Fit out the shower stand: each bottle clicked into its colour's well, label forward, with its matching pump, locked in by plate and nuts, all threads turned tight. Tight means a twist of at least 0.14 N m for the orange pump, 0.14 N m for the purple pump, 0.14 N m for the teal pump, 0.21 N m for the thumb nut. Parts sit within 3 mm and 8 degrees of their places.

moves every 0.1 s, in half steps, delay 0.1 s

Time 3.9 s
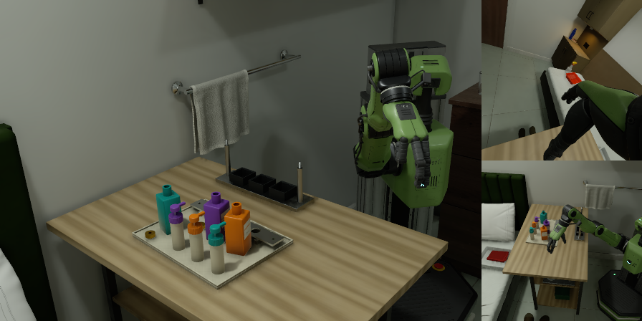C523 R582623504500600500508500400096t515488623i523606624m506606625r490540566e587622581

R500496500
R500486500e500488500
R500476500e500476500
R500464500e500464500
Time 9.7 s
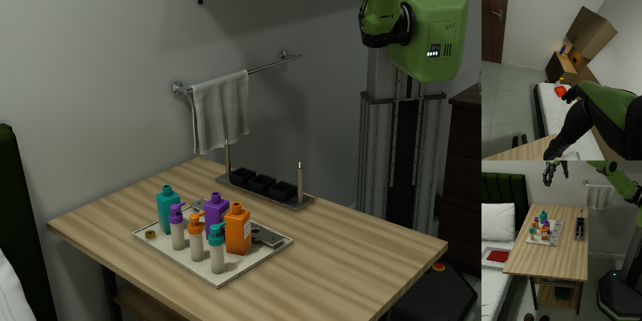C523 R582518504500600500508500400096t515488623i523606624m506606625r490540566e587517581

R474532495510512492500t500510501i500487501m500490500
R452556493517522484500t500511501i500486501m500488500
R438574495522528480500t500514501i501489500m500488500
R427588495524534480500t500512500i501492500m500488500
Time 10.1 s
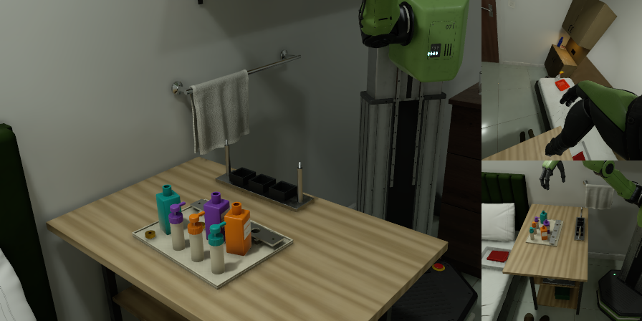C523 R576526504508599508497508400081t515498624i523592626m506596625r490540566e584520579

R423592496525538481500t500505500i500496500m500495500
R422596499525540481500t500504500i500496500m500495500
R423596503524542484500t500505500
R422596505523542487500t500516499i499494500m500493499r500500498
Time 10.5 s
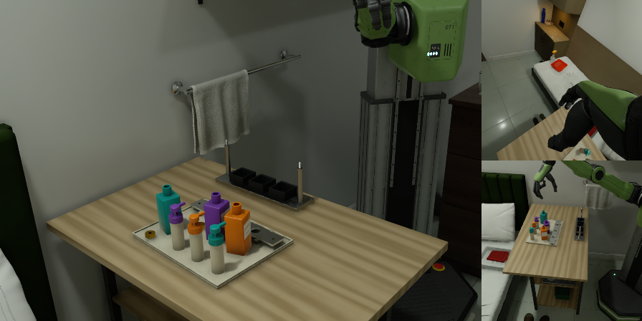C523 R561545504526594520474527407065t515506625i524586626m506587625r490540566e575531575

R424596509521542487500t500503500i500498500m500498500r500500499
R425594511520542490500t500496500i500501500r500500501
R426594514519544493500m500502500r500500501
R425596517517544495500t500496500
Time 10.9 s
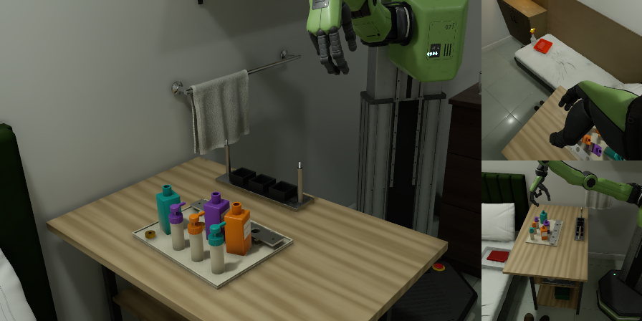C523 R545565506541588523450543424059t515511625i524584626m506584625r490540566e566543572

R426594519516544498500
R427594523517544500500
R429592528516544502500
R429590533515544505500
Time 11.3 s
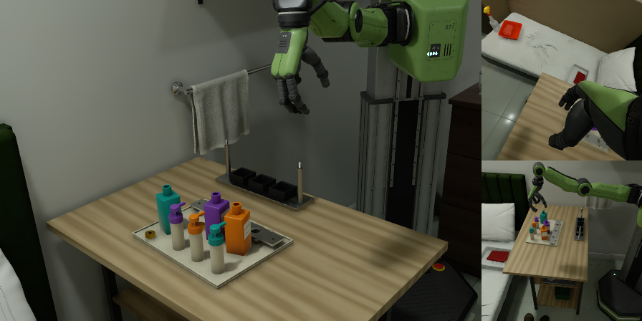C523 R530584510550585519431552449062t515509624i524585626m506585625r490540566e558557572

R430590535516544507500
R429590537514544509500
R430588541513544512500
R432586545514544514500
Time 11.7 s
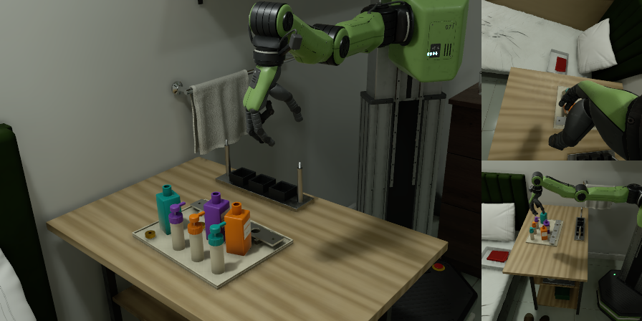C523 R515603517550586512417552479062t515509624i524585626m506585625r490540566e551571575

R435584548512542514500
R436584551513542516500
R438582555512540519500
R438580559513540523500
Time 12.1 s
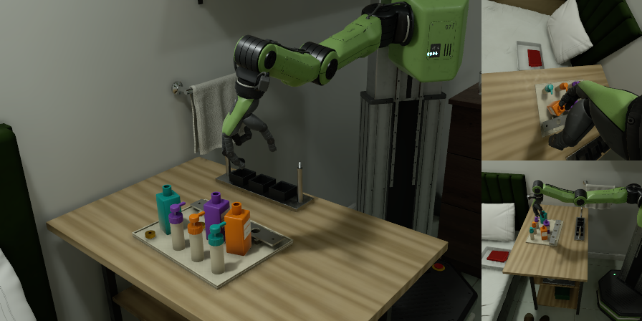C523 R501621527543590506410543511062t515509624i524585626m506585625r490540566e545583580

R438578561512538523500
R442578564512536525500
R445576567513532527500
R452572564511528528500
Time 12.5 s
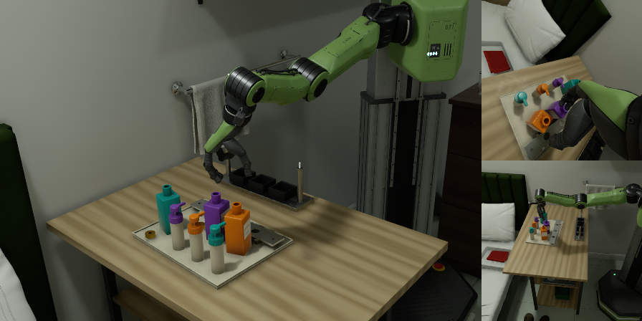C523 R488637540529596504411525538062t515509624i524585626m506585625r490540566e540595587

R457564560510522524500
R469550547507516519500
R480532532505510513500
R491516516
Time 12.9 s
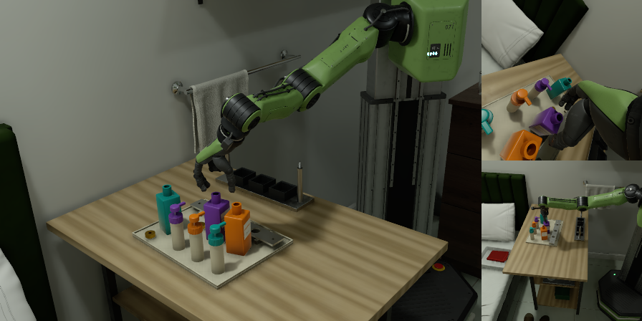C523 R480650551514599507415509552062t515509624i524585626m506585625r490540566e538604595

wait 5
R502498499
hold
hold
R502500499
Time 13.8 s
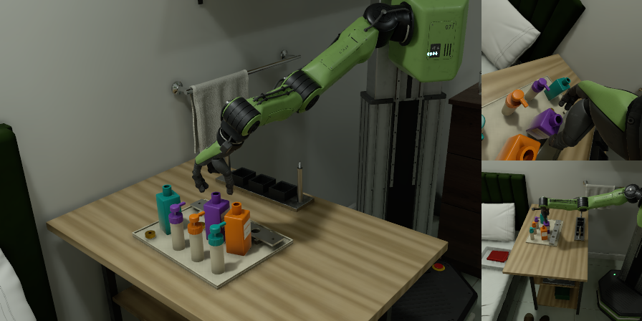C523 R479651552513599507415507553062t515509624i524585626m506585625r490540566e537605597

hold
R501500502
R500506506503500501500
R499512513504502500500
R499528509
R500542504
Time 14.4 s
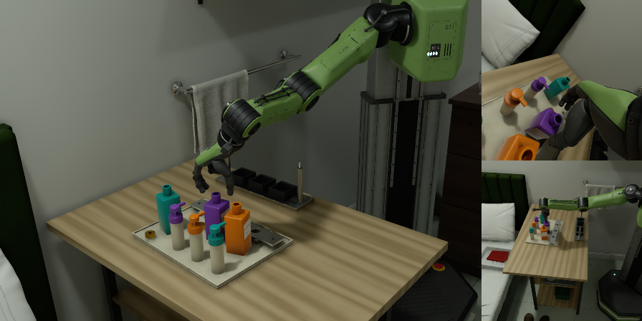C523 R479652553512599509416506553062t515509624i524585626m506585625r490540566e537606597

R502548499
R500542500499500498500
R500532500
R500520500498500501500
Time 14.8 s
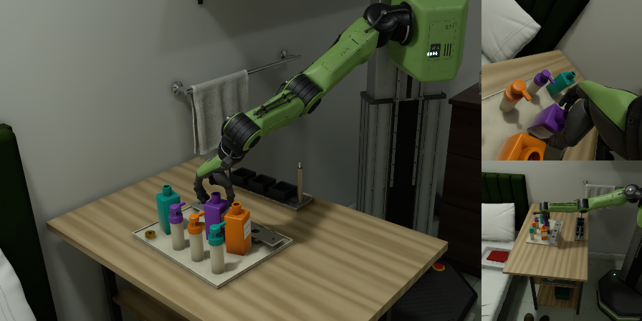C523 R479661554513599509416506554062t515509624i524585626m506585625r490540566e539608596

R502510499
hold
R500500500
hold
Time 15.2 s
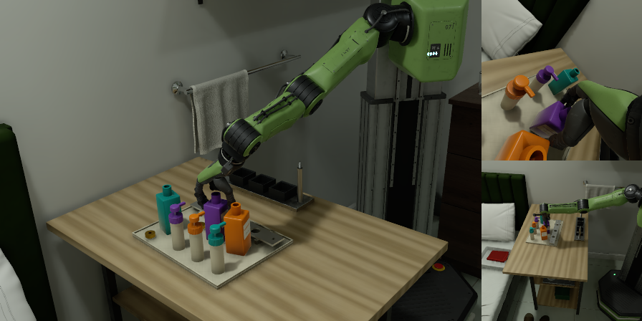C523 R479664554513599508416507554062t515509624i524585626m506585625r490540566e539608596

Rt500504500i500496500m500496501
Rt500512500i500489500m500488501
Rt500511500i500489500m500489500
Rt501512498i500495499m500494498r500500499
Rt502530493i499488498m500488496r500500497
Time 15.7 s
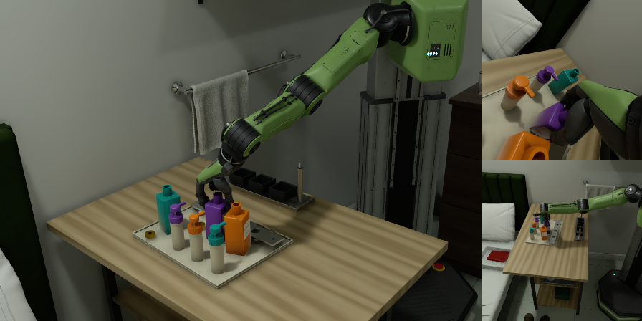C523 R479664554513599508416507554047t515515625i524577626m506577626r490540566e539608596

Rt505547482i498479494m500479492
Rt505549479i497474493m499476491r500500497
Ri497472492m499473490r500500497
Rt504544482i498474493m499475491
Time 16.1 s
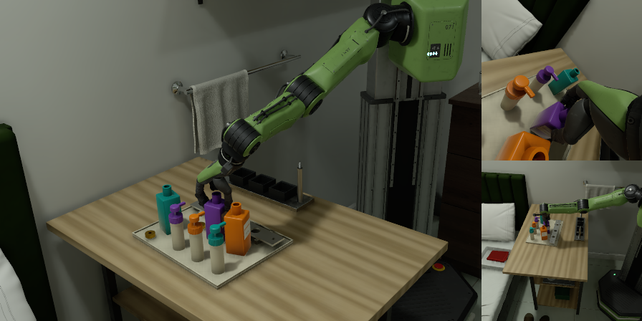C523 R479664554513599508416507554044t515519624i523578625m506578625r490540562e539608596

Rt503539486i499478495m500479493r500500497
Rt502533490i499482497m499482495r500501497
R500496500t502525494i498486498m499486497
R500486500t501517497i499490499m499490498r500501497
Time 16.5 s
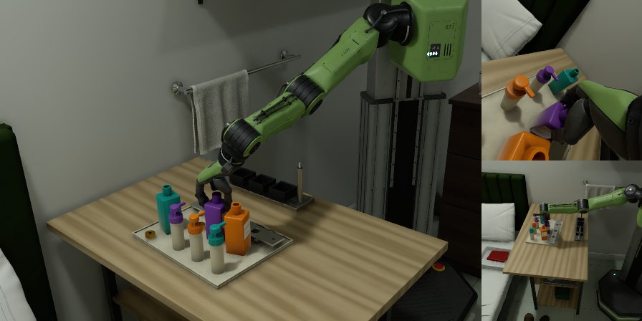C523 R479664554513599508416507554044t515519624i524578625m506578625r490541559e539608596

R502474499502498499500t501513498i499492499m500492498r500501498
R510466503508488499500t501512498i499493499
R517464506517476500500t501516497i499491499m500491498r500502499
R535468507525458499500t502525494i499487498m500487497
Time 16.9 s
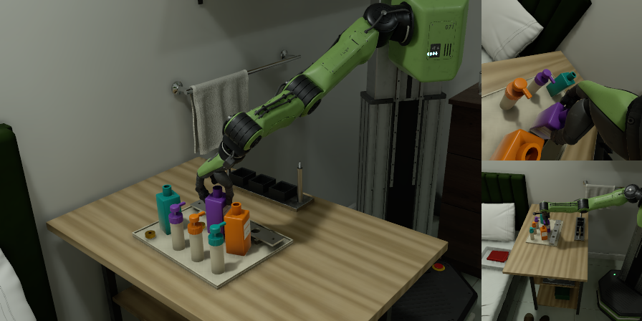C523 R480659554513598513413505549046t515517624i524577625m506577625r490542556e538608597

R552472507530444499500t503534490i499482496m500483495r500501500
R570482498528436500500t503536489i498481496m499482495
R582492489522434502500i498482496
R596500481516432502500t503534490
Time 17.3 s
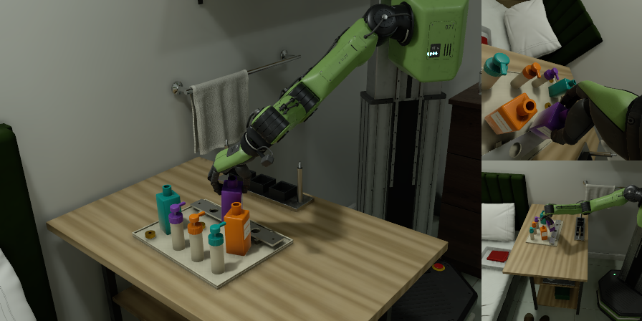C523 R491654556503594535401498512044t515518624i524577625m506577625r490543556e538616605

R607502477510430503500t502532491i499484497m500484495
R616504477503432501500t502529492i499485497m500485496
R626506482499438498500t502526494i499487498m500487497
R629506489495444493500t502524494i499488498m500488497
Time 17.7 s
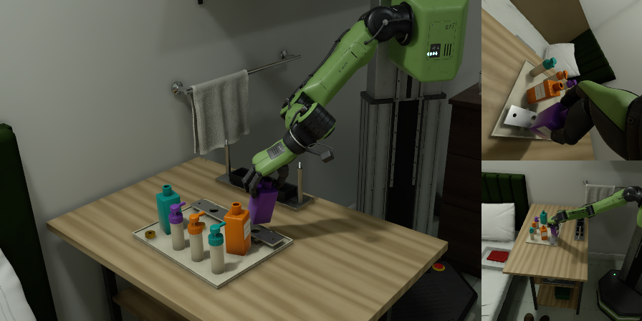C523 R512654552483592536407497463044t515518624i524577625m506577625r490543556e540626615

R629508494494448491500t501523495i499489498
R629508500496450489500t501521495m500489497
R628508507497450486500t501522495
R628506513499450486500t501523495i499488498m499488497
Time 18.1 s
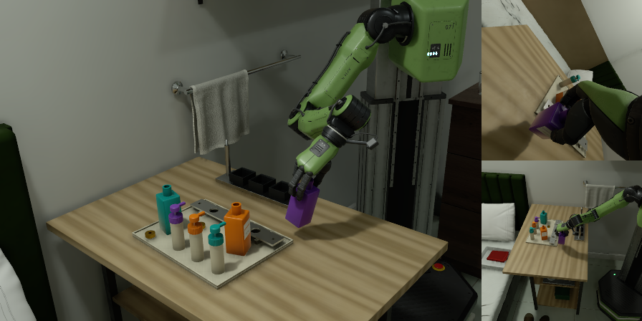C523 R538656552476594526427500431045t515517624i524577625m506577626r490543556e546635622

R628504518501448487500t502527494i499487498m499486496
R627502522503446486500t502529493i499485498
R627502527503444486500m500485496
R627502531504442488500i499485497
